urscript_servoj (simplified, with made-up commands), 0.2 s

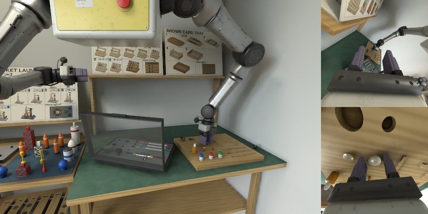R joints 52 55 -123 89 50 -31 25, 300 -397 42, 0 1 -100, 64 -77 -1, 43. L joints -37 18 23 132 114 -66 -50, 255 250 391, 47 -88 0, -76 -41 50, 47. Torso joints 766. Base. Camera -562 -199 422, 97 7 -22, 7 -100 2
right: servoj([0.9154, 0.9557, -2.1550, 1.5540, 0.8646, -0.5344, 0.4444])
right: rq_move(139)
left: servoj([-0.6515, 0.3184, 0.4065, 2.2952, 1.9972, -1.1592, -0.8744])
left: rq_move(128)
set_torso([0.766])
set_base([0.000, 0.000, 0.0000])

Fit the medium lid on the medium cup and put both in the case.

right: servoj([0.9058, 0.9474, -2.1517, 1.5393, 0.8623, -0.5277, 0.4463])
set_base([0.000, 0.000, -0.0001])
